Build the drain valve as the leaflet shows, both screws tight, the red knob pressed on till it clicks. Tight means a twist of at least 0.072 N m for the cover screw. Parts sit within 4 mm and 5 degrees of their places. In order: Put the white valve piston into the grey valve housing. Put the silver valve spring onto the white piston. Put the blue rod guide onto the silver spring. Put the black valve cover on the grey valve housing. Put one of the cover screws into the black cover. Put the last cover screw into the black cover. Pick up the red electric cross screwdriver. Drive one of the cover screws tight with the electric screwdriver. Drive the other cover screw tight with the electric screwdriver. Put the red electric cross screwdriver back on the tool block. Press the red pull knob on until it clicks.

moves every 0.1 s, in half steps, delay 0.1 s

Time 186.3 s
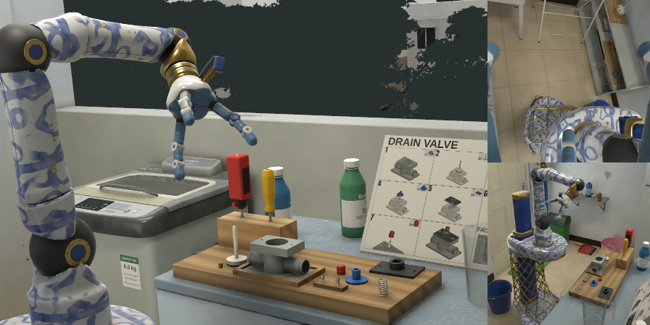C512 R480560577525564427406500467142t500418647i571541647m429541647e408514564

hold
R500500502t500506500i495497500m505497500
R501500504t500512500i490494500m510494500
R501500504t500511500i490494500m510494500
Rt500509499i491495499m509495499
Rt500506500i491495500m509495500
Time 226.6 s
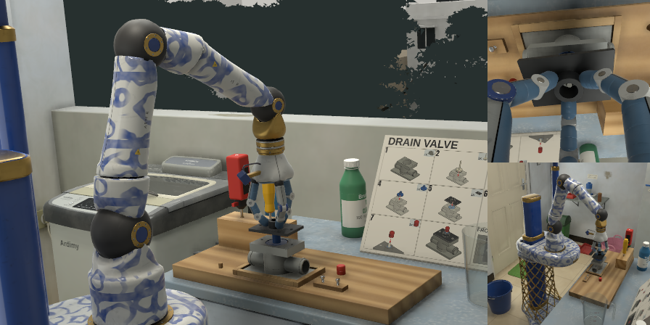C512 R511616648502600502471499596026t500479646i519510646m482510646e452517602

R500500500
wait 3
R498500500
hold
R500500500
hold
hold
R500502498500506500500
R500504500498510500500
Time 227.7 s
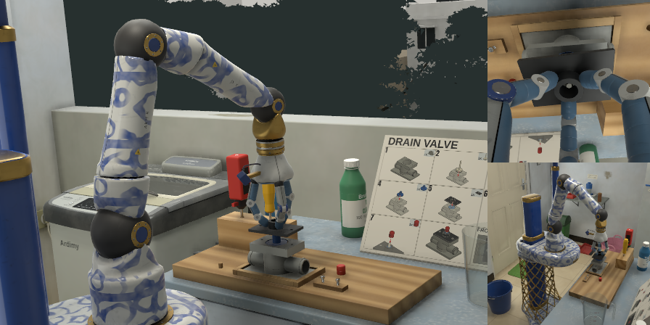C512 R510616648502600502471499596026t500479646i519510646m482510646e452517602

R500506500
R500508500
R500510500
R500510500
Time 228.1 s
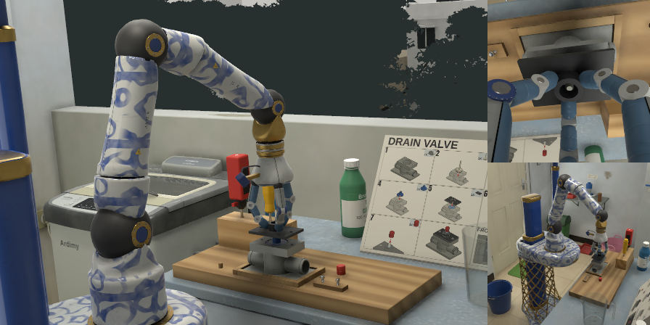C512 R510618648502600501475499597026t500479646i519510646m482510646e452517603

R500508500
R500508500
R500510500
R500510500
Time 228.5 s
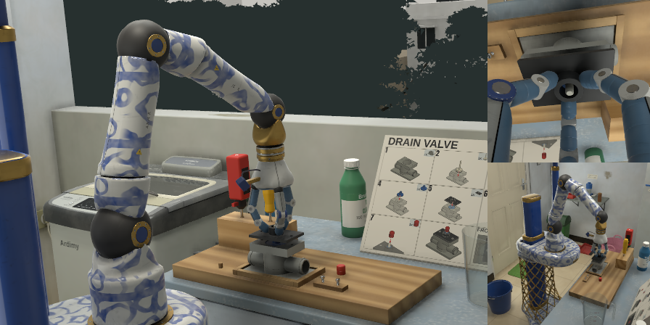C512 R510620648502600501475499597026t500479646i519510646m482510646e453517604

R500508500
R500508500
R500510500
R500508500
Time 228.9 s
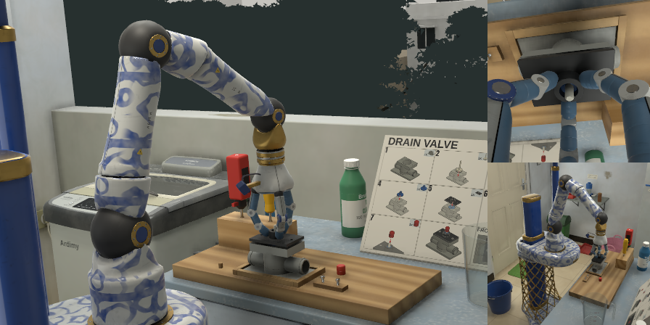C512 R510622648502600501475499597026t500479646i519510646m482510646e453517605

R500504500
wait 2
Rt500506498i492496497m508495497
R500500500t500501500i499500500m501500500
Rt500499500i501500500m499500500
Rt500498500i501501500m499501500
Rt500498499i502501499m498501499
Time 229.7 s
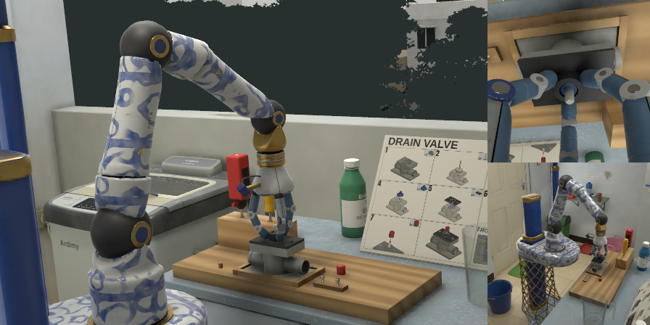C512 R510623648502600501475499597030t500477647i520511647m480511647e454518605

R500498500t500497500i502501500m498501500
R500480500t500497500i503502500m497502500
R502460498m497502500
R509448488t500498500
R521446476i501501500m498501500
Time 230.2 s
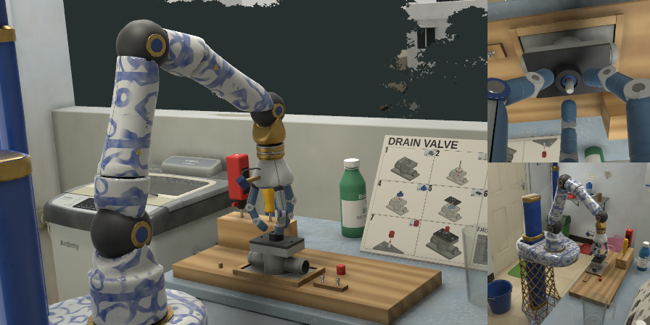C512 R511618648502600501475499597037t500474646i523513646m478513646e452517603

R539474459500498500500
R553510444
R561530435
R561536435500498500500e533512517
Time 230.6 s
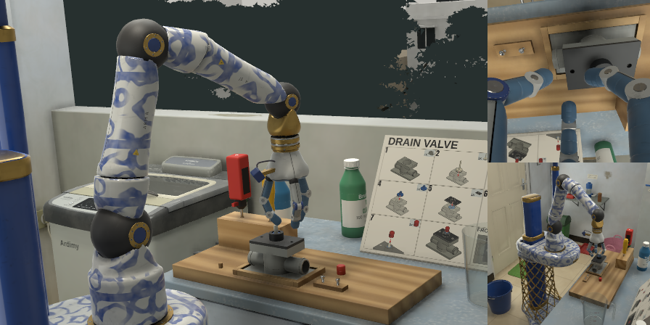C512 R520615638502600501474499597039t500473646i524513646m476514646e453517601

R553540442
R545544452498498500500
R532548466
R518550481
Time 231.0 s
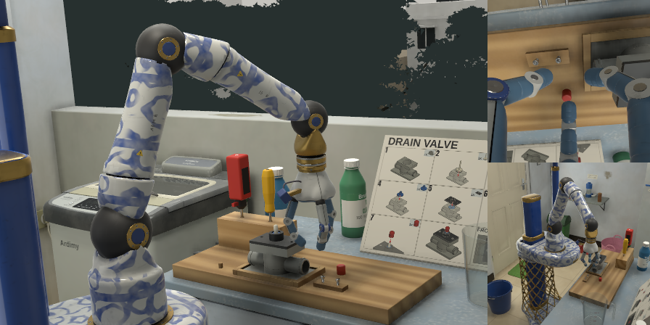C512 R530624626501600501472499596039t500473646i524513646m476514646e461519604

R508542491
R503532496
R500518500
hold
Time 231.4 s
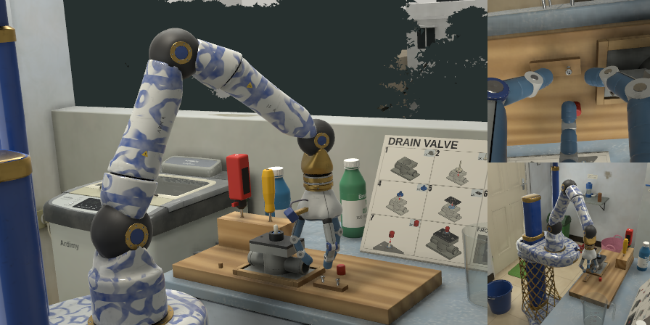C512 R532632624501600501472500596039t500473646i524513646m476514646e466522607

hold
hold
R500514498t500504500i496498500m504498500
R498528498
R500532498t500504500i496498500m504498500
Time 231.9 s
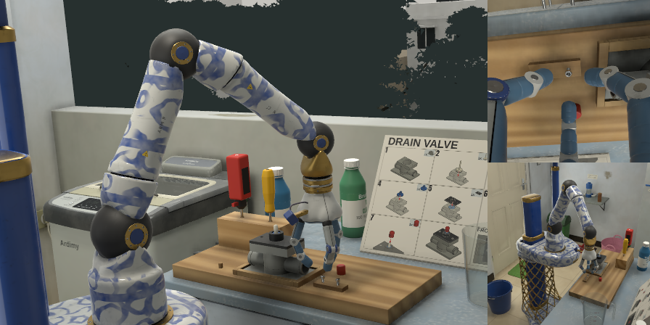C512 R532634624501600500472500596038t500473646i523513646m477514647e467522608

R500528498t500501500i499500500m501499500
R498522500t500504499i494497498m506497498
R498516500t500501500i498499500m502499500
R500510500t500502500i497498499m504498499
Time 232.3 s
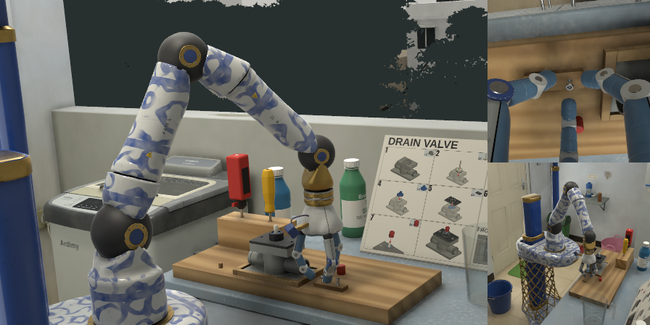C512 R532640624501600500472500596029t500477646i519511646m481511646e470524609

Rt500507498i492495497m508495497
Rt500501500i499499500m501499500
Rt500504499i495497498m505497498
R500498500t500499501i502501502m498501502
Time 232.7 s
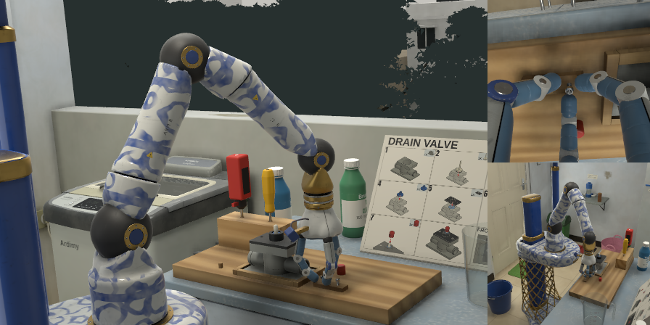C512 R532641624501600500472500596016t500483645i513508644m487508644e471525610

R500496500t500501502i499500502m501499502
R500496502t500502501i500500502
R500496502t500504501i497498501m503498501
Rt500505500i496498500m504498500
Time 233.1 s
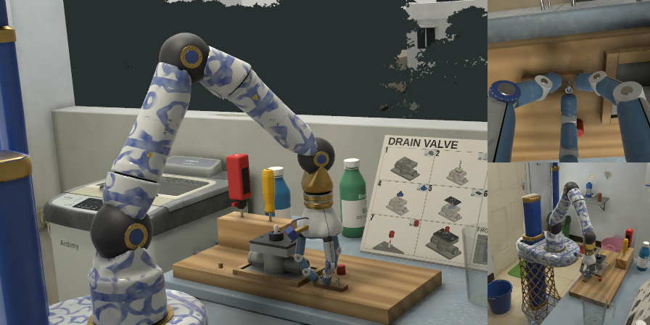C512 R532641624502600500472500596016t500483647i514508646m487508647e471524609

Rt500505500i496497500m505497500
Rt500505500i495497500m505497500
Rt500505500i496497500m505497500
Rt500502499i497499498m503498498
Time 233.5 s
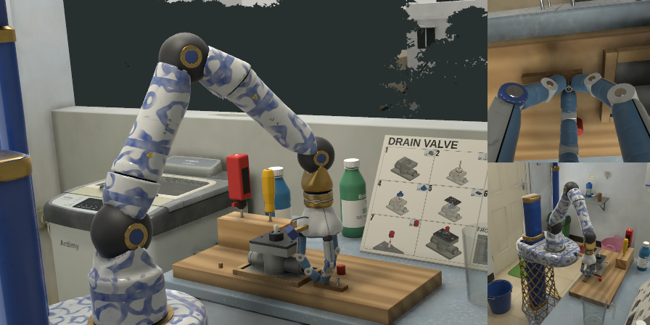C512 R532640624502600500472500596007t500488647i510506647m491505647e470524609

Rt500505497i493496495m507496495
hold
hold
Ri494497497
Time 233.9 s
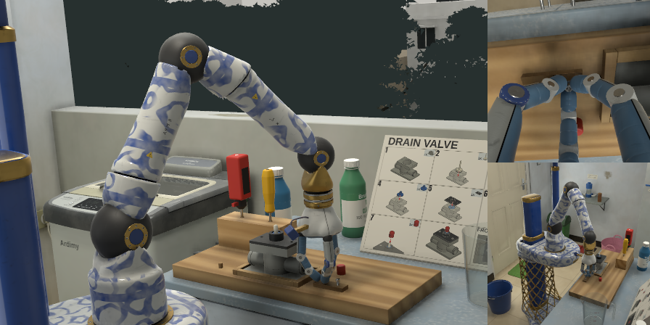C512 R532640624501600500472500596005t500489647i509505646m492505647e470524609

Rm506497497
R500496500
R500480500
R497460504500496500500
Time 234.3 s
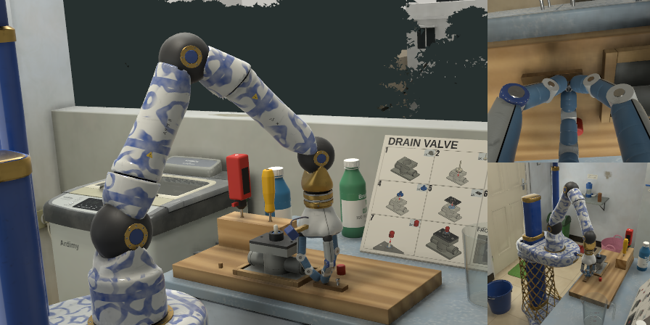C512 R532640624501600500472500596005t500489647i509505646m492505647e470524609

R489442512500488500500
R481436523500480500500
R475442532500472500500
R472452537500468500500
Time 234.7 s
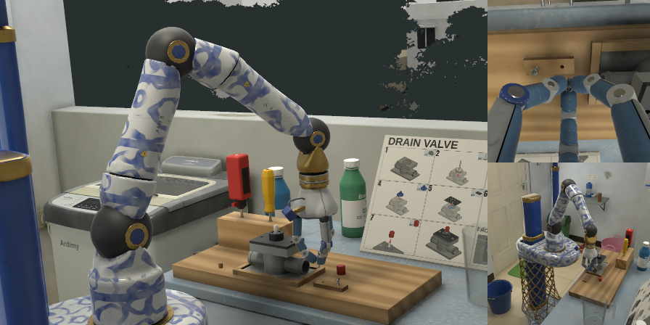C512 R530629627502600501465500594005t500489647i509505646m492505647e464521606

R469458540500466502500
R467462540500466502500
R469464539500468500500
R472468537500468500500
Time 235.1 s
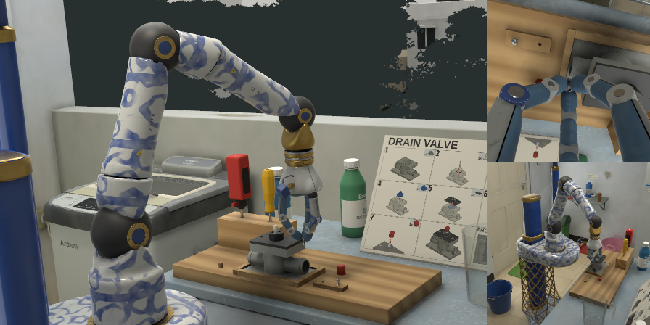C512 R523620635501600501443500582005t500489647i509505646m492505647e458518603

R478484528500476500500
R486502519500484500500
R492506509500490502500
R497502504i495496497
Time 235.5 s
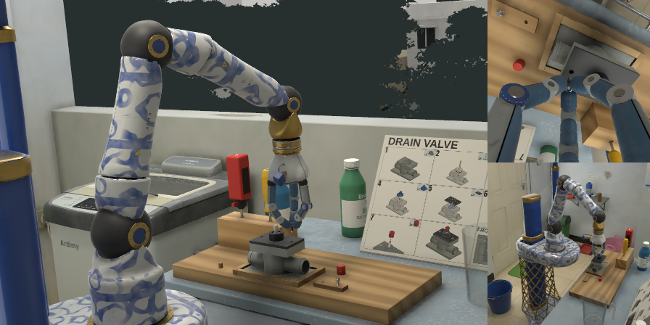C512 R519616641502600501429501570005t500489647i509505646m492505647e455517602

hold
hold
R500512500499500496500
R498522500498500491500
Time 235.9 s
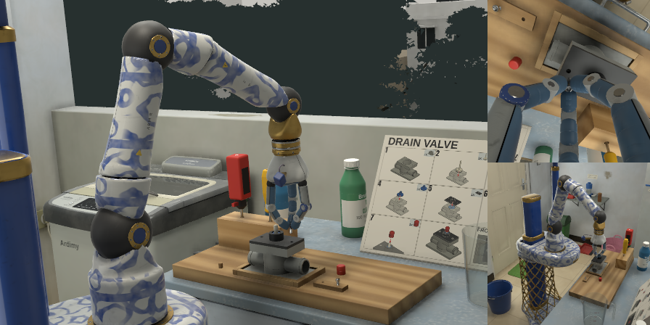C512 R518616642501600501428500569005t500489647i510505646m492505647e455518603

R498520500
R500512500
R500512500
R500512500
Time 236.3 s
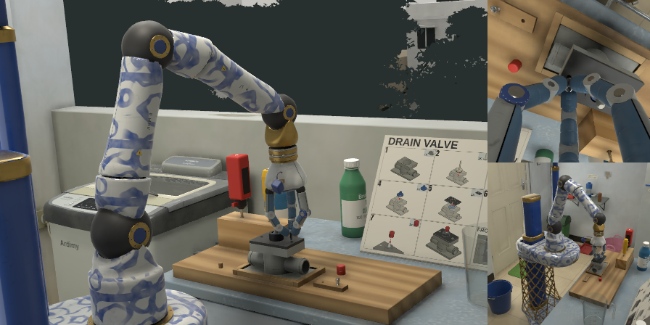C512 R518620642505600500428504569005t500489647i510505646m492505647e455518603

R500512500
R500510498
R500506500
R500502500
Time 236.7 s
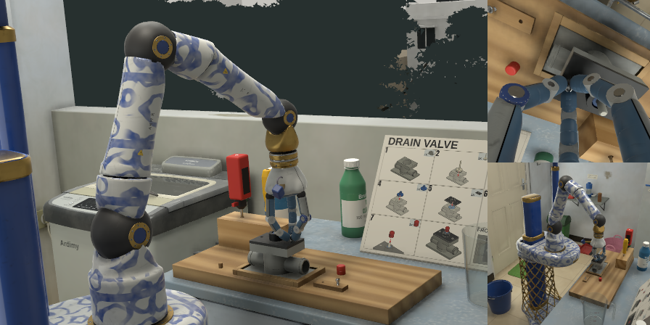C512 R518623642505600500428504569005t500489647i510505646m492505647e456518604

hold
hold
R500500500t500502499i497498499m503498499
R500502500t500501500i499500500m501500500
Rt500499500i501500500m499500500
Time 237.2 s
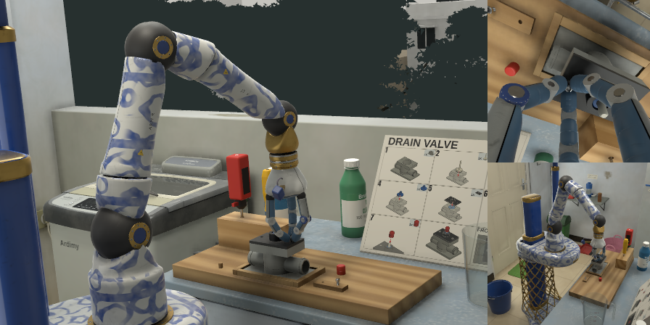C512 R518623642505600500428504569005t500489647i510505647m491505647e456518604

Rt500498500i501501500m499501500
Rt500498499i502501499m498501499
R500498498t500497500i503502500m497502500
R505484495500504500500t500494500i506504500m494504500
